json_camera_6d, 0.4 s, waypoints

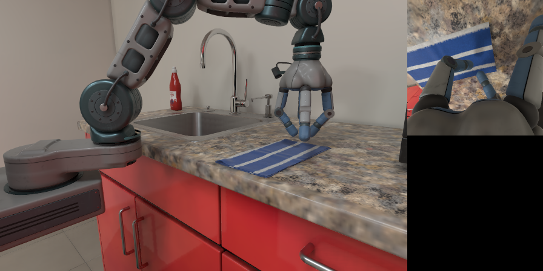R 234 -13 621, 3 97 23, 95 4 -32, 17, tips 0 -18 157, 124 0 138, 0 18 157, -124 0 138. Camera 1096, -3 -97 -23
{"arm": {"position": [0.234, -0.013, 0.621], "rotation": [0.320, -0.227, 0.920, 0.947, 0.045, -0.318], "gripper": 0.017, "thumb": [0.000, -0.018, 0.157], "index": [0.124, 0.000, 0.138], "middle": [0.000, 0.018, 0.157], "ring": [-0.124, 0.000, 0.138]}}

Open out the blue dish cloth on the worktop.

{"arm": {"position": [0.225, -0.009, 0.599], "rotation": [0.032, -0.230, 0.973, 0.999, -0.027, -0.039], "gripper": 0.001, "thumb": [0.000, -0.010, 0.154], "index": [0.121, 0.000, 0.141], "middle": [0.000, 0.006, 0.151], "ring": [-0.120, 0.000, 0.141]}}
